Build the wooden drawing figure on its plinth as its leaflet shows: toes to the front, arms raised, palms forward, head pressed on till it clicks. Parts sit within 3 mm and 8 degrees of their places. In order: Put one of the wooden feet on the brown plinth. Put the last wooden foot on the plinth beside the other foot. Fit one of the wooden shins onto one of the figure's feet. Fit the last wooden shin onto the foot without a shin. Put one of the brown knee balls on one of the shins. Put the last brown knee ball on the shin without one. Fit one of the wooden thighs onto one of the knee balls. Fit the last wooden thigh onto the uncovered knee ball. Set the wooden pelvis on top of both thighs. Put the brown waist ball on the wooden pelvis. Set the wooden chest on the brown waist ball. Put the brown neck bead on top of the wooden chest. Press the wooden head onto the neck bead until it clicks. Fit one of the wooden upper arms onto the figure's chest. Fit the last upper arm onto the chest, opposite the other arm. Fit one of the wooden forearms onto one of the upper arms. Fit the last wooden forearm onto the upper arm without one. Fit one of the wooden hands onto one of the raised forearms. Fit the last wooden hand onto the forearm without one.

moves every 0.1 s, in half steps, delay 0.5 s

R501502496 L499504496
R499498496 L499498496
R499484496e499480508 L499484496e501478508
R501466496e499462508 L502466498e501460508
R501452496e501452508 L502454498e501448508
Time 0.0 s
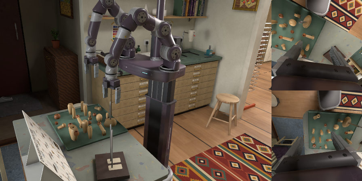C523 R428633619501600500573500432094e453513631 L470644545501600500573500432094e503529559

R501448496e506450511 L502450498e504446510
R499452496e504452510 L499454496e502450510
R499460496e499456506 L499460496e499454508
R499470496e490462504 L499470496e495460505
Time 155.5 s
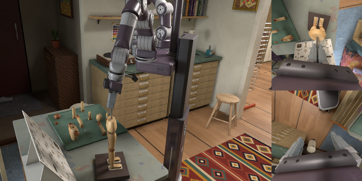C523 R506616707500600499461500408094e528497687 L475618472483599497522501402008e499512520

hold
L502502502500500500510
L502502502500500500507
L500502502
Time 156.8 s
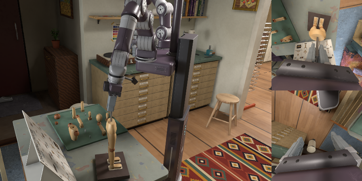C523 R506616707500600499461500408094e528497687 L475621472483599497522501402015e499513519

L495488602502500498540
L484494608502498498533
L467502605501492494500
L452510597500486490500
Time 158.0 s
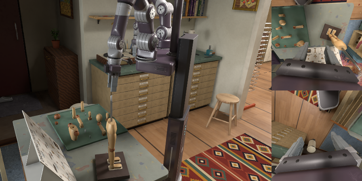C523 R506616707500600499461500408094e528497687 L473614515493600493533496406056e493496545

L415546563487496506500
L417550561488500510500
L417552559488504514500
L417554559489506516500
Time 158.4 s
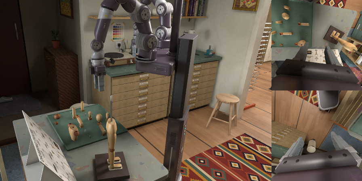C523 R506616707501600499461500408094e528497687 L455621527506599488546487412056e476503552

L417556559489508520500e458558552
L419560558490510522500
L419562558492510524500
L419562558494512525500
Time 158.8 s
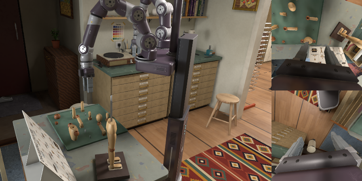C523 R506617707500600499461500408094e528497687 L436631542505597477550478416056e463513563

L420564556496512525500
L420566556498512525500
L423568558500512526500
L423568558500512526500
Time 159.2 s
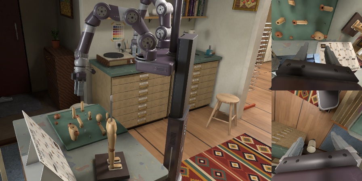C523 R506617707500600499461500408094e528497687 L418642553493595469549476416056e454526573

L423568558502512526500
L423568558504512526500
L426570555506512525500
L430570552506510525500
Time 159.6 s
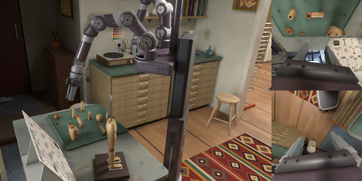C523 R506617707500600499461500408094e528497687 L404654563478592467546480414056e450543581

L443564546506510521500
Re498500500 L457556536505508517500e506586509
L475542520504506511500
L490528510
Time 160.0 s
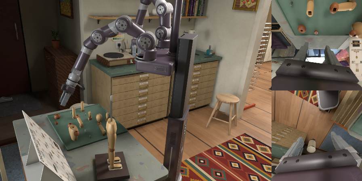C523 R506617707500600499461500408094e528497687 L388668574461587469542487410056e448563587

L497516505
L498510502
L500506502
L500506502500500502500
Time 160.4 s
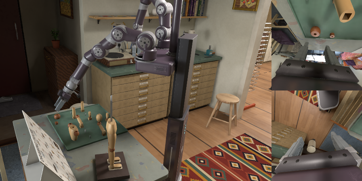C523 R506617707500600499461500408094e528497687 L374682584447581475538496408056e449584590

hold
hold
hold
hold
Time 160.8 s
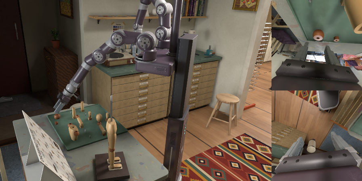C523 R506617707500600499461500408094e528497687 L372687586444580477537499407056e449590590

hold
hold
hold
L504500497
hold
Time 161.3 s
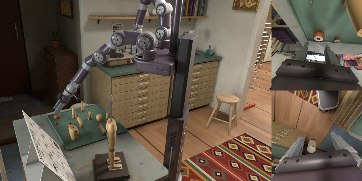C523 R506617707501600499461500408094e528497687 L371688586443579477537499407056e450591590

L502500498
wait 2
L502518498
L500536498502500500500
L502546498
L500544498
L502538498
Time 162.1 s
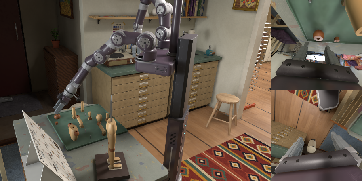C523 R506617707501600499461500408094e528497687 L372688586444579477537499407056e450591590

L502526500
L502514500
hold
hold
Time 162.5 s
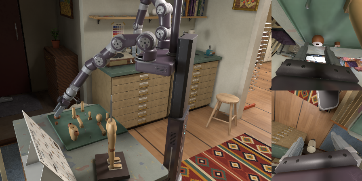C523 R506617707500600499461499408094e528497687 L371695586444580477537500407056e450597590

L500500500500500500479
hold
hold
hold
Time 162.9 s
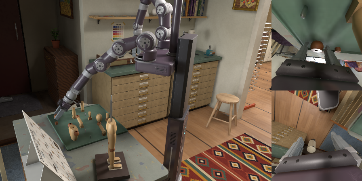C523 R506617707500600499461500408094e528497687 L371699586444580478537500407056e451603589

L502500500
L502492500
L502484500
L502472500
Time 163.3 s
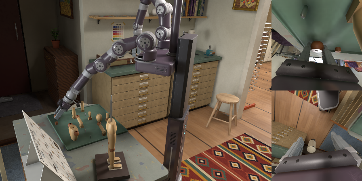C523 R506617707501600499461500408094e528497687 L371699586444580478537500407040e451604589

L504464499
L502462500
L502468500
L502478498
L502490498
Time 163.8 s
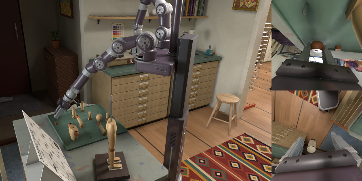C523 R506617707501600499461500408094e528497687 L371697586444580478537500407040e451602590

L504498499
hold
L502500500
hold
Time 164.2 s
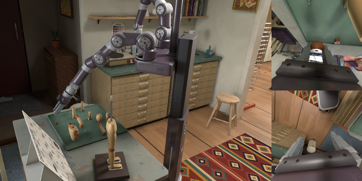C523 R506617707501600499461500408094e528497687 L371690586444580478537500407040e450594590

L502496498
L504474497
L507450491500498500500
L519432466500492500500
Re502498500 L532424440500484500500e506406477
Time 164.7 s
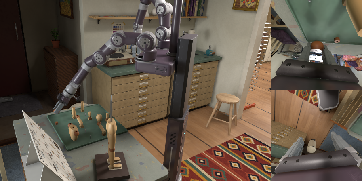C523 R506617707501600499461500408094e528497687 L371689586444580478537500407040e450592590

L542420422500480500500
L544422415498478498500
L546426415498476498500
L546426415500476498500
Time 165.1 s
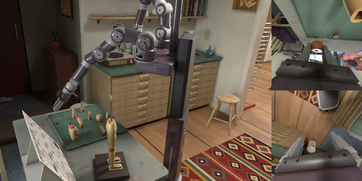C523 R506617707501600499461500408094e528497687 L372682584444580477537500407040e450586589

L548428415500476498500
L550428414498476498500
L553428416498476500500
L555428416500476500500
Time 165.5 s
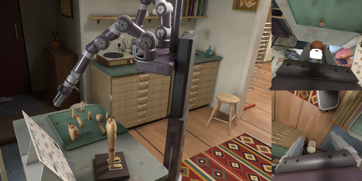C523 R506617707501600499461499408094e528497687 L380665569447579470550500413040e453568583

L557430415500476498500
L559432417498476498500
L561434417498476498500
Re504498497 L565436418500474498500e531434470
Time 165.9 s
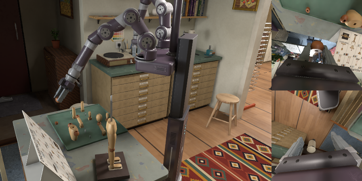C523 R506617707501600499461500408094e528497687 L389650552453579462563500422040e459552576

Re506498497 L567438420500474498500e532434472
L569440419500474498500
L573440419498474500500
L576444420498474500500
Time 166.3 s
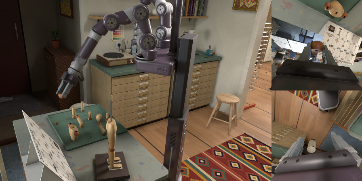C523 R506617707501600499461500408094e528497687 L401635535459579455574500433040e467538569

L580446422500472498500
L582448421500472498500
L584452423500472498500
L589456424498472498500
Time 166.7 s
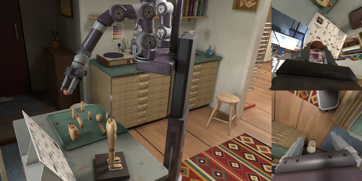C523 R506617707501600499461500408094e528497687 L414622519468580449585500447040e475525563

L591458428500470498500
L593460429500470498500
L595462429500470498500
L598464431498470498500
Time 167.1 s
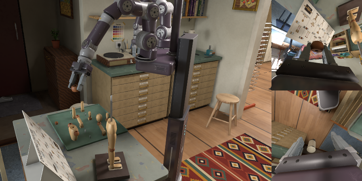C523 R506617707501600499461500408094e528497687 L430611503477580444593501463040e483516559

L600466434498470500500
L599472439500470500500
L588480444500472498500
L574492455500476498500
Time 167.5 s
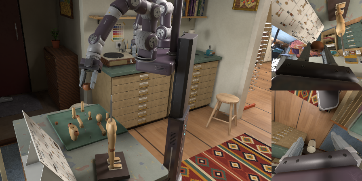C523 R506617707501600499461500408094e528497687 L448602488489580441599500483040e491509555

L546502472498486498500
L522512488498494498500
L508514497
L504510499500498500500
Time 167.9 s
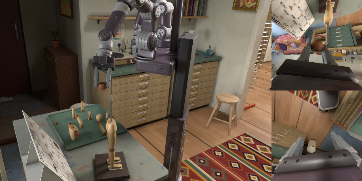C523 R506617707500600499461499408094e528497687 L468596474501580440600501503040e498505552

L504506499
hold
hold
L500502502
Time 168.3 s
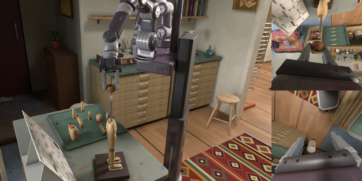C523 R506616707500600499461500408094e528497687 L476597469507580440599500512040e499505549

hold
hold
hold
hold
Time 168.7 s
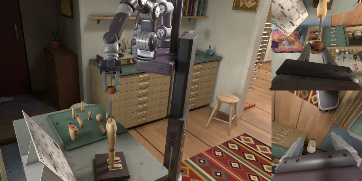C523 R506616707500600499461500408094e528497687 L476598469508580440599500513040e499506548

hold
L502502502
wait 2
L500502502
L501506504
L503510506
L503512506498500500500
L503512506
L503512504
L502512502
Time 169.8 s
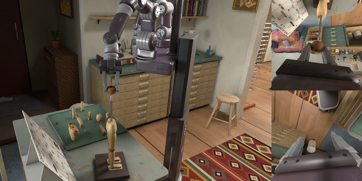C523 R506616707500600499461500408094e528497687 L476598469508580440599500513040e499506548

L500514502
L500514502
L500512500
L502514502
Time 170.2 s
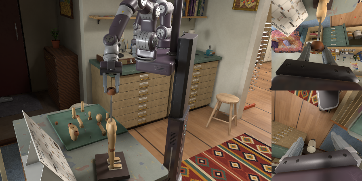C523 R506616707500600499461500408094e528497687 L477600470508579440599500513040e499508549

L502514502
L502512502
L500512502
L500512502
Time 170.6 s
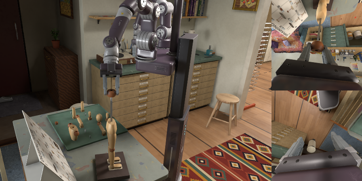C523 R506616707500600499461500408094e528497687 L477602470508579439599500513040e499510548

L500514500
L502514500
L502514502
L502512502
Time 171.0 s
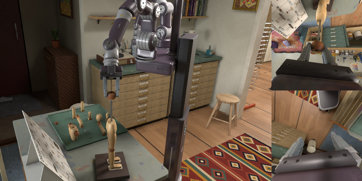C523 R506616707500600499461500408094e528497687 L477605470508579439599500513040e499511547

hold
hold
hold
hold
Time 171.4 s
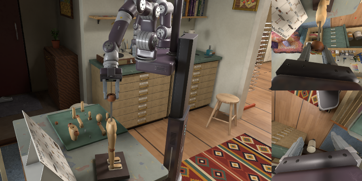C523 R506616707500600499461500408094e528497687 L477607470508579440599500513040e498513547

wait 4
Re504498497 L500526502e492508487
L500552502
L500570502
L500572502
L502572502
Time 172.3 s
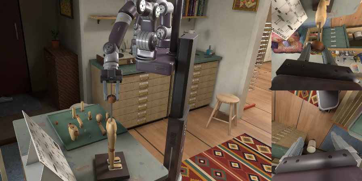C523 R506616707500600499461500408094e528497687 L477609470508579439599500513040e498514546

L502568502
L502558502
L501542504
L501522504
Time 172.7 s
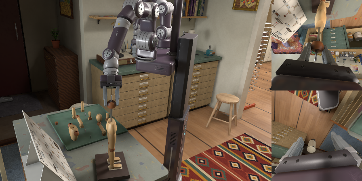C523 R506617707500600499461499408094e528497687 L477615470508579440599500513040e496519543

hold
hold
L502504502500500500510
L502504502500500500509
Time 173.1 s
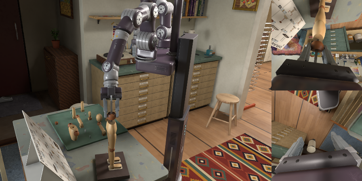C523 R506616707500600499461500408094e528497687 L477630470508579440599500513040e494531541

hold
hold
hold
hold
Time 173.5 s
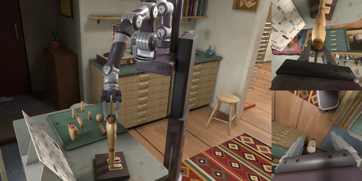C523 R506616707500600499461500408094e528497687 L477633470508579439599500513040e494533541

L498496525
L493494552
L480498572502496500500
L467510579506494501500
L448532576511488502500
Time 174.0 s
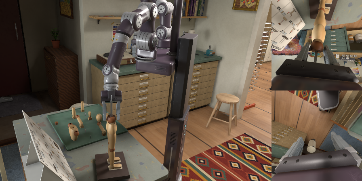C523 R506616707500600499461500408094e528497687 L477633470508579439599500513049e494533541

L431550569514484502514
L422562566517482503500
L418562565517482503500
L420560566517482505500
